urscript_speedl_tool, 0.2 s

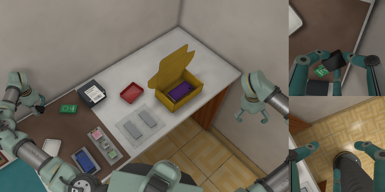R 453 899 513, 30 95 2, -20 8 -98, 85, tips 0 -51 147, 43 25 147, -43 25 147. L -544 1081 651, 0 100 0, -99 0 14, 34, tips 0 22 145, 22 -12 146, -25 -13 146. Base. Camera 1195, 0 83 56, 100 0 0

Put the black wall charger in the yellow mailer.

speedl(in_tool([-0.007, 0.010, -0.010, 0.01, 0.02, 0.00]), a=5) # right
rq_move(102) # right
set_thumb([0.000, 0.000, 0.000]) # right
set_index([0.000, 0.000, 0.000]) # right
set_middle([0.000, 0.000, 0.000]) # right
speedl(in_tool([0.008, 0.008, 0.002, 0.00, 0.00, 0.00]), a=5) # left
rq_move(220) # left
set_thumb([0.000, 0.000, 0.000]) # left
set_index([-0.005, -0.003, -0.003]) # left
set_middle([0.000, 0.000, 0.000]) # left
set_base([0.066, -0.072, 0.12])
